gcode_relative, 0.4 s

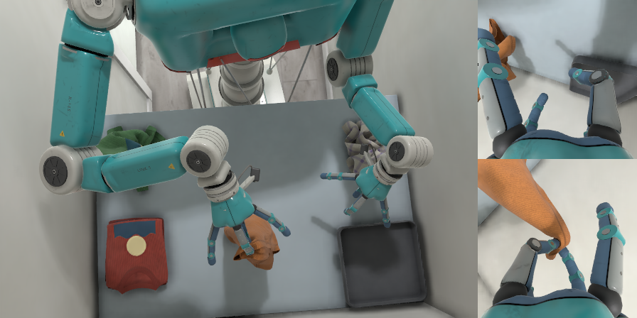R 526 -108 1181, 84 17 -52, 53 0 85, 0, tips 0 -5 121, 76 0 122, 0 8 123, -75 0 122. L 499 170 962, 39 -43 -82, -50 65 -58, 50, tips 0 32 123, 96 0 109, 0 -32 123, -96 0 109. Base. Camera 456 -111 1932, -13 3 -99, 22 98 0

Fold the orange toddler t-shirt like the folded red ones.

T1 G91 G1 X-0.4 Y11.2 Z-1.5 A-1.5 B1.3 C5.5 S0.0
T2 G91 G1 X1.8 Y-8.1 Z6.9 A-6.5 B7.8 C4.3 S49.9
